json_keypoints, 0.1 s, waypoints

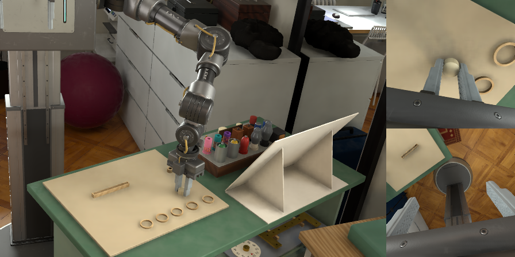R 383 -53 509, 0 0 -100, 0 -100 0, 110. L 513 391 24, -1 0 -100, 86 50 0, 25. Base. Camera 1734 -133 925, -82 36 -46, 34 93 12
{"right": {"points": [383.1, -53.2, 628.6, 383.0, 11.8, 508.7, 383.1, -118.2, 508.6]}, "left": {"points": [513.7, 390.7, 143.8, 532.3, 402.4, 23.7, 493.8, 380.0, 23.8]}, "base": [0.0, 0.0, 0.000]}

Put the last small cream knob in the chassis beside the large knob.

{"right": {"points": [382.8, -53.5, 628.7, 382.8, 11.5, 508.8, 382.8, -118.5, 508.7]}, "left": {"points": [513.7, 390.5, 173.1, 521.8, 396.1, 53.1, 504.5, 385.9, 53.1]}, "base": [0.0, 0.1, 0.000]}
